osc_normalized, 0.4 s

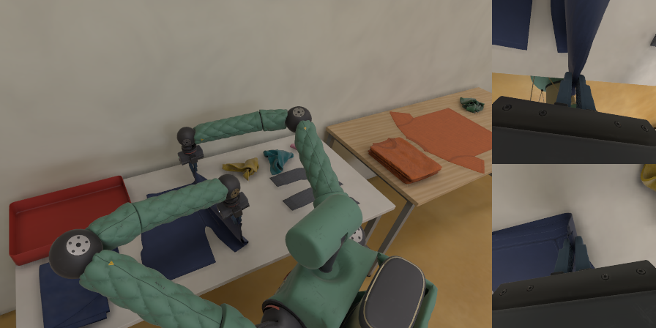R 841 -267 922, -6 -13 -99, -40 -91 15, 6. L 446 -104 1002, -10 -23 -97, -39 -89 25, 9. Base. Camera -17 581 1990, 42 -64 -65, -79 -61 9

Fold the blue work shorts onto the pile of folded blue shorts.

[-0.128, -0.272, 0.004, 0.008, -0.005, -0.051, 0.88, -0.096, -0.202, 0.000, 0.004, 0.002, -0.048, 0.91, 0.067, 0.116, 0.047]
